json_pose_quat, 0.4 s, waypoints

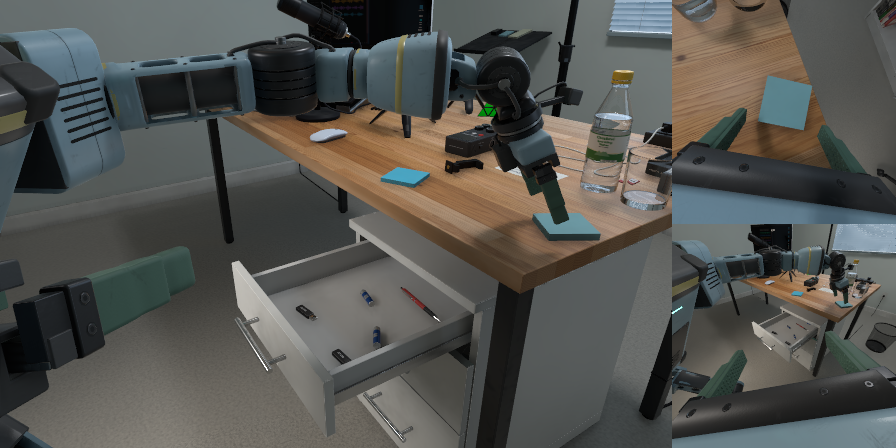R 431 -52 955, -3 95 -30, 97 10 21, 110. L 752 521 793, 42 10 -90, 21 -98 -1, 100. Camera 621 -214 1085, -25 87 -43, 97 26 -3
{"right": {"position": [0.431, -0.052, 0.955], "rotation": [0.377, -0.495, -0.637, -0.455], "gripper": 0.110}, "left": {"position": [0.752, 0.521, 0.793], "rotation": [0.026, -0.969, -0.104, -0.222], "gripper": 0.100}}

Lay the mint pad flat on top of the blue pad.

{"left": {"position": [0.770, 0.525, 0.785], "rotation": [0.032, -0.959, -0.103, -0.262]}}
